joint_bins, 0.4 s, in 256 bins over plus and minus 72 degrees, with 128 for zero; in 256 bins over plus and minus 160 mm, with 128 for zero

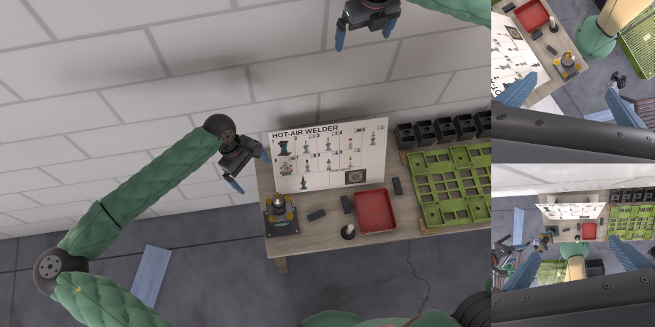R joints 126 47 -108 97 -63 94 -131, 772 -262 762, 0 6 -100, -4 -100 -6, 110. L joints 91 43 -94 110 114 -82 -83, 655 89 460, -36 -23 -90, -53 85 -1, 110. Torso joints 890. Camera 209 124 1621, 39 -2 -92, -32 -94 -11

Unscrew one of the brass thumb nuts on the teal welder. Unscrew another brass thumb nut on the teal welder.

125 129 129 132 140 112 142 255 128 128 128 128 128 128 128 255 128
